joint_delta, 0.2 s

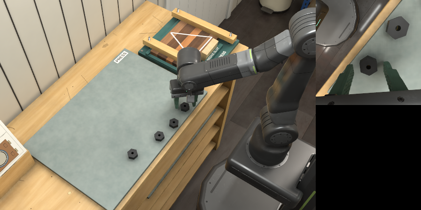R joints -33 10 105 0 65 -101, 372 123 48, 0 -1 -100, 72 69 0, 52. Torso joints 305. Base. Camera -26 854 1175, 34 -48 -81, -82 -58 0

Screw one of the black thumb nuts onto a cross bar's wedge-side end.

R500510514500474500500
